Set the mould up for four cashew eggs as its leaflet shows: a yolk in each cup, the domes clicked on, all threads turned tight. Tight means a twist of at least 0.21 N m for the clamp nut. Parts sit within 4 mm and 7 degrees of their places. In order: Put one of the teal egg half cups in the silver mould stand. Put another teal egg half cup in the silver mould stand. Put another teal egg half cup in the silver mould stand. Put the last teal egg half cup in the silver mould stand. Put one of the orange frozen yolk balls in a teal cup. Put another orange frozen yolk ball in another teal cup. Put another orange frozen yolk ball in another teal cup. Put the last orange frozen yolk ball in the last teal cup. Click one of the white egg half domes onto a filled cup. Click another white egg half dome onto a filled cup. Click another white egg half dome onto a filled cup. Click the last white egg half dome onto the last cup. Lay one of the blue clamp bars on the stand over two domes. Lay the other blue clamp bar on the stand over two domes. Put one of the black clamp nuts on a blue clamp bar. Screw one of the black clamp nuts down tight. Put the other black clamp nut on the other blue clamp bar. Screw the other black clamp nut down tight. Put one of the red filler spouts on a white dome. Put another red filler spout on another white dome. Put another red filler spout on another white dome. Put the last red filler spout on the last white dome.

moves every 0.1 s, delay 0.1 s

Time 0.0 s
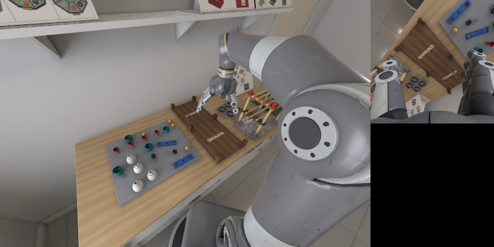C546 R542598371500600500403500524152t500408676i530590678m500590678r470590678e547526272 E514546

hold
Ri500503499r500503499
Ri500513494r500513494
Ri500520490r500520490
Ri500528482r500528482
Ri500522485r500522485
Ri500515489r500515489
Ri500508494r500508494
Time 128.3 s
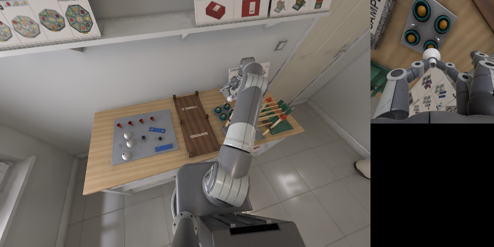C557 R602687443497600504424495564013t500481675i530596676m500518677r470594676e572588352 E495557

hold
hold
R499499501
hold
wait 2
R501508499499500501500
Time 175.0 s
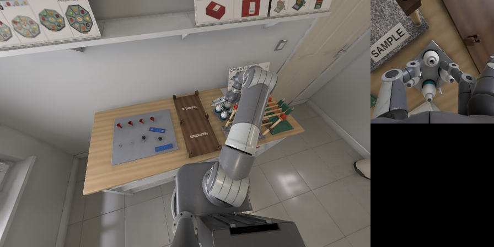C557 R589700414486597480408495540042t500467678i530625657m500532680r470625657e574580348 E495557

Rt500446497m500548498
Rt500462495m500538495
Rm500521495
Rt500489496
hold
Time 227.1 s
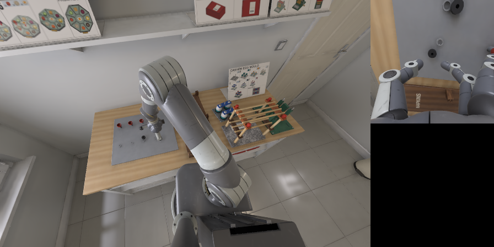C557 R452705360501600500467501595041t500466676i530622659m500531678r470625657e487553318 E495557

hold
R501506500
R500514500
R500520500
R500522500
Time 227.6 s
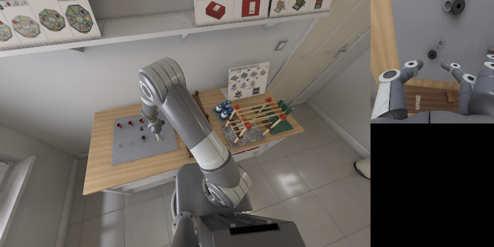C557 R452709359500600499467501595041t500466676i530622659m500531678r470625657e485557321 E495557

R501523500
R501521500
R500517500
R500513500
hold
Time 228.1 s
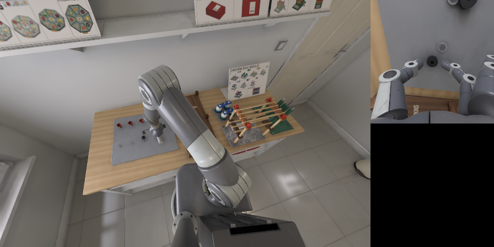C557 R452720360500600499467501594041t500466676i530622659m500531678r470625657e482564325 E495557

R500502499
hold
hold
Rt500503500i500503497m500496500
Rt500504500
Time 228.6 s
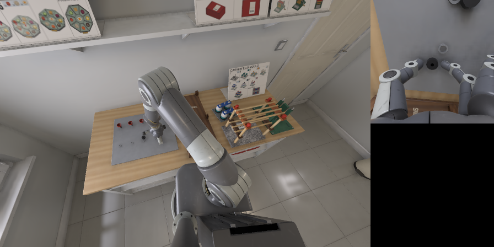C557 R452721359500600499467501595041t500467676i530622659m500531678r470625657e482565325 E495557

Rt500504500m500496500
Rt500504500i500503497m500496500
Rt500504500m500496500
Rt500504500m500496500
Rt500504500m500496500
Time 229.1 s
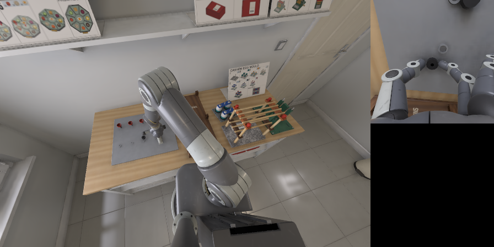C557 R452721359500600499467501595029t500472675i530621661m500525678r470625657e482565325 E495557

Rt500504500m500496500
Rt500502500m500496499r500499501
Rt500505498i500501499m500490496r500497503
Rt500510497i500496503m500483494r500494505
Rt500510496i500493505m500483494r500492506
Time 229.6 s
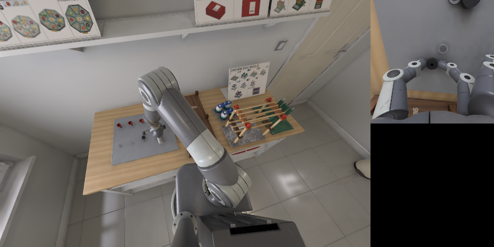C557 R452721359500600499467501595025t500474676i530618662m500522677r470622659e482565325 E495557

R500498500t500511496i500493505m500483494r500492506
R501490500i500496503r500492506
R502482501i500499501r500492505
R510474505500498500500r500492505
R520470511500496500500r500492505
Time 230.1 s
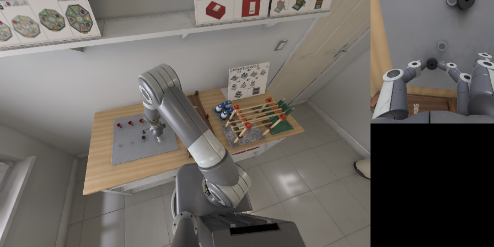C557 R454714360500600500466500594024t500475675i530608670m500522677r470610667e485559323 E495557

R532477519500493500500r500493504
R541486523499491499500i500499500r500493504
R544490526499490499500r500493504
R545490526500490500500
R545490525500490500500i500496502r500495503
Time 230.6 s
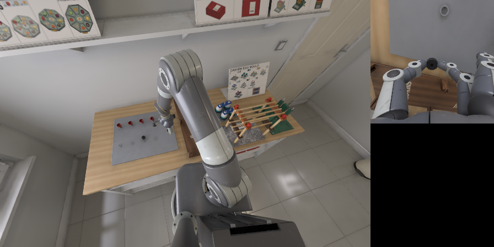C557 R475705373500600500451500587024t500475675i530607670m500522677r470600673e503552328 E495557

R545490526499490500500i500493504r500495503
R545491526499490500500
R545490526500490499500i500494503
R545490526500490499500
R544490525500490500500
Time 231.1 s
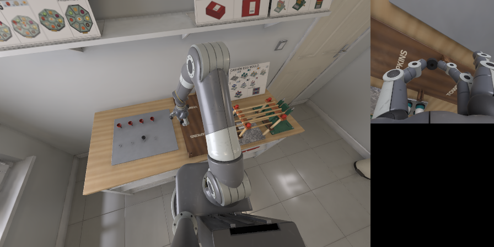C557 R500699387501600499434501575024t500475675i530599675m500522677r470595676e521550334 E495557

R545491526500490500500i500497501
R545491526500491500500
R545491525500491500500
R545490525500490500500i500498501
R545491526500490500500
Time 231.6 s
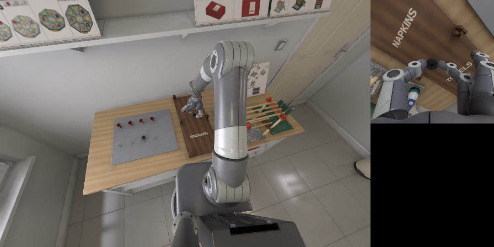C557 R525694401500600499421501561024t500475675i530596676m500522677r470595676e538551337 E495557

R545492526500490499500
R545493525500490499500
R544493526501490500500
R545495526501490500500
R546496526500490500500
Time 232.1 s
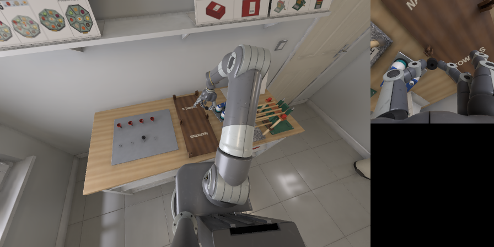C557 R551690416501600500410501544024t500475675i530594677m500522677r470595676e553557341 E495557

R546498526500490500500
R545500526501490499500
R545503526501490499500
R545505526500490500500
R544506525500490500500
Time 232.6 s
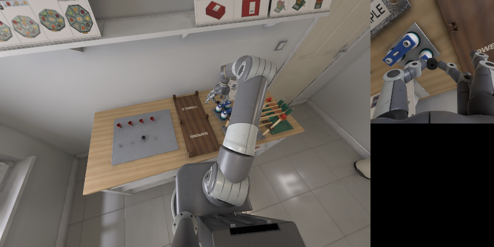C557 R576691430501600499403501525024t500475675i530594677m500522677r470595676e566571347 E495557

R540507522501491499500
R529508517501494499500
R518509511501496500500
R509506506
R503502501
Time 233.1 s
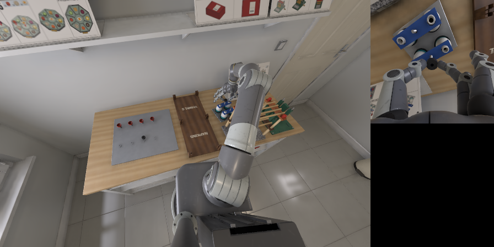C557 R590695438501600499401501514024t500475675i530594677m500522677r470595676e572584351 E495557

hold
hold
hold
R499502500
R499504500
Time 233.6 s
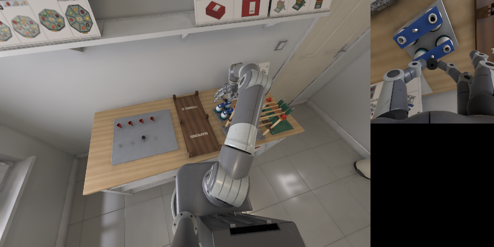C557 R590695438501600500401501514024t500475675i530594677m500522677r470595676e572584351 E495557

R499504500
R500504500
R500505499
R500505500
R500505500
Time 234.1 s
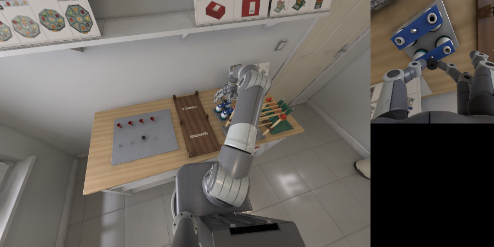C557 R590698438501600500401501514024t500475675i530594677m500522677r470595676e572585351 E495557

R500506500
R500506499
R500505500500499500500
R500505500
R500505500
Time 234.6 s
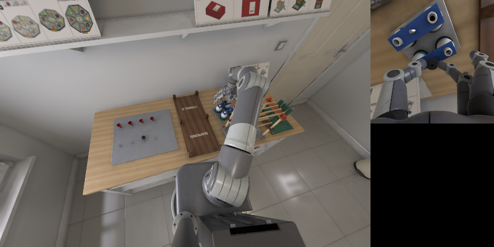C557 R590701438501600500401501513024t500475675i530594677m500522677r470595676e572587352 E495557

R500505500
R500504500
R500503500
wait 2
Rt500511497i500508496m500484495r500508496
hold
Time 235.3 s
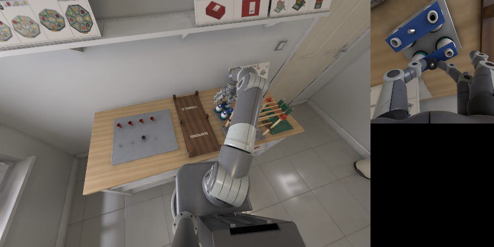C557 R590703438501600500401501513024t500474675i530594677m500522677r470595676e572588352 E495557

Ri500508496r500508496
Ri500508496r500507496
Ri500507496r500507496
Ri500507495r500507495
Ri500507495r500507495
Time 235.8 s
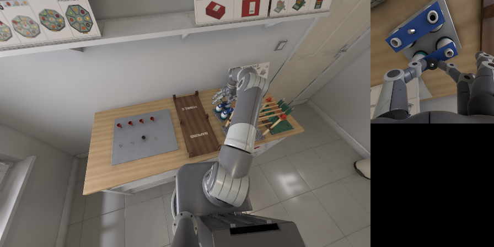C557 R590703438501600500401501513024t500475675i530607670m500522677r470607670e572588352 E495557

Ri500507495r500507495
hold
hold
R499501500500511500500
R499501500500524500500
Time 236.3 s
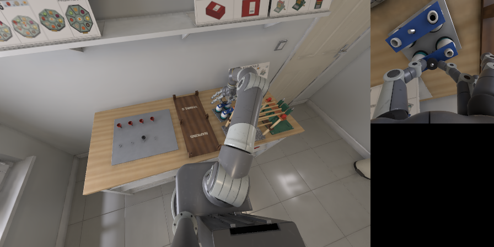C557 R590703438501600500401501516024t500475675i530614665m500522677r470614665e572588352 E495557

R499502501499538500500
R499502501499548500500
R500502501500552500500
R500501501500552500500
R500501501500552500500
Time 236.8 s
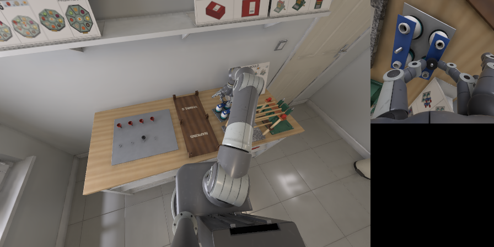C557 R590703439501600499445501583024t500474676i530614665m500522677r470615665e567589354 E495557

R500502501500553500500
R500502501500553500500
R500502500500552500500
R500501500500552500500
R501501500500552500500
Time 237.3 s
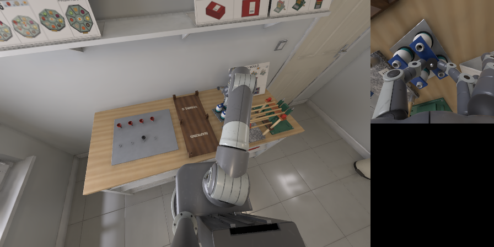C557 R590703439499600499542501591024t500474676i530614665m500522677r470615665e561590356 E495557

R500502500500552500500
R501502500500553500500
R500501500500553500500
R500501500500553500500
R500502500500552500500
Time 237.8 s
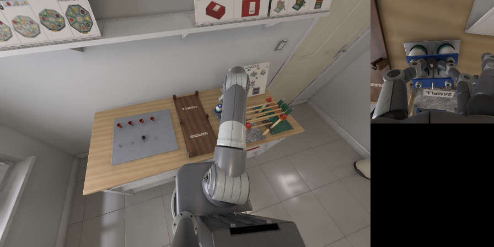C557 R591703439499600500599501512024t500474676i530614665m500522678r470615665e555590358 E495557

R500501500500552500500
R500501499500552500500
R500502499500552500500
R500501499500552500500
R500501500500553500500
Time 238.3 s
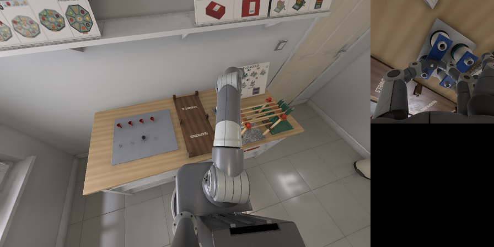C557 R591703438499600501563502422024t500475676i530614665m500522678r470615665e548592359 E495557

R500501500500552500500
R499501500500552500500
R499501500499551500500
R499501500500542500500
R499501500500530499500
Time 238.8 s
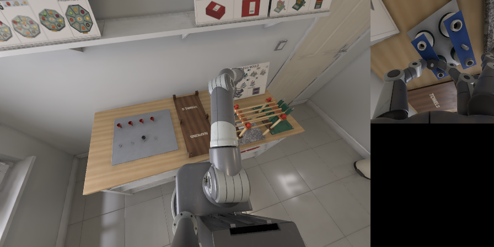C557 R591703438500600501469501405024t500475676i530614665m500522678r470615665e541596360 E495557

R500501500500516500500
R500501500
R500501500500500500500
hold
Rt500509497i500506496m500487496r500505496
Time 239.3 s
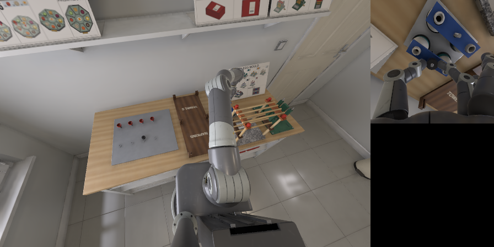C557 R591703438501600501449501414024t500475676i530614665m500522678r470615665e540597361 E495557

Rt500503499i500502498m500495499r500502498
R500500500500499500500t500499500i500499501m500501500r500499501
R500498500500496500500t500498500m500502500
R500497501500492500500t500497500m500503500r500498502
R500497501500481500500t500496500m500504500
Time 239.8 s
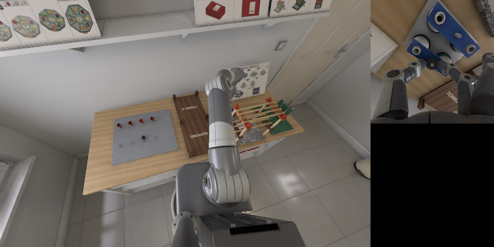C557 R591702438501600501453501412028t500473676i530615664m500524678r470615664e540596360 E495557

R500498500500468500500t500497500
R500499500500457500500i500503498m500503500r500503498
R500500500499450500500t500499500i500506495r500506495
R501500500499448500500t500499500i500507494r500507494
R501500500500448500500i500506495m500501500r500506495
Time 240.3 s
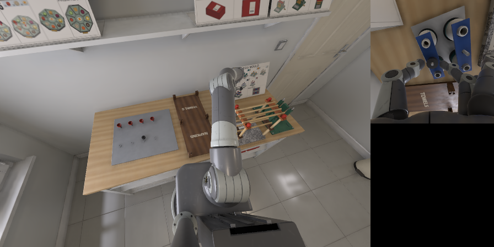C557 R590702438500600500526500403035t500470676i530618662m500528678r470618662e546593359 E495557

R500500500500448501500i500505496r500505496
R500500500500448501500
R500499500500448500500
R500499500500448500500
R500500500500448500500
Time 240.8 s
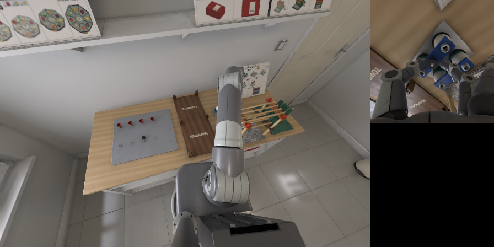C557 R590702438500600500596500472037t500469676i530625657m500529678r470625657e553590358 E495557

R500500500500448500500
R500500500500448500500
R499500500500448501500
R500500500500448501500
R501500500500448500500
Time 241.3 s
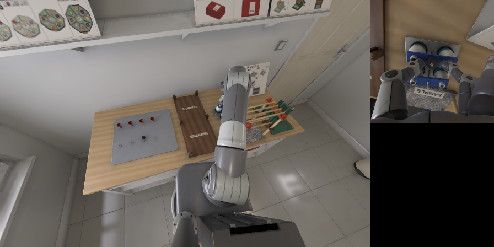C557 R590702439499600500574501567037t500469676i530625657m500529678r470625657e560589356 E495557

R500500500500448500500
R499500499500448500500
R499500500500448500500
R500500500500448500500
R500500500500448500500
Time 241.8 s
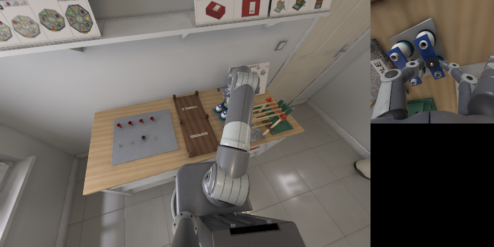C557 R590702439500600500481500598037t500469676i530625657m500529678r470625657e566588354 E495557

R500500500500448500500
R500499499500448499500
R500500499500448500500
R500500500500448500500
R500501500500455500500
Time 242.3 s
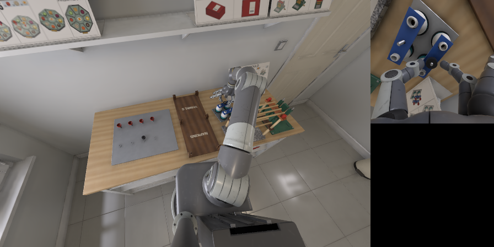C557 R590702438500600500406500535037t500469676i530624657m500529678r470625657e572588352 E495557

R500501500500465500500
R500501500500479500500
hold
hold
R500501500t500502500m500497500
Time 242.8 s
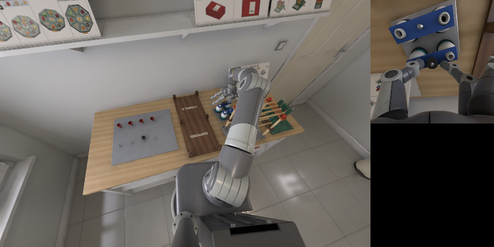C557 R590702438500600500400500490037t500469676i530624657m500529678r470625657e574588351 E495557

R500501500500500500500t500505500m500495500
Rm500495500
Rt500505500m500495500
Rt500505500m500495500
Rt500502500m500494500
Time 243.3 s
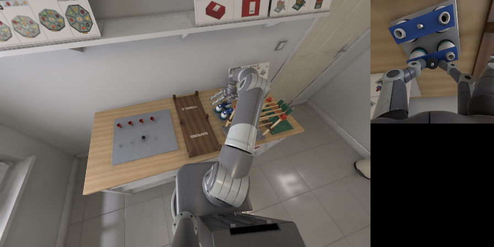C557 R591703438500600500400500491026t500474676i530624657m500524679r470625657e574589352 E495557

Rt500510497i500498501m500484494r500497503
Rt500520492i500495504m500469486r500493506
Rt500529486i500493506m500458476r500493506
R500500500t500528487i500492506r500492506
Rt500529487i500506495m500458477r500507494
hold
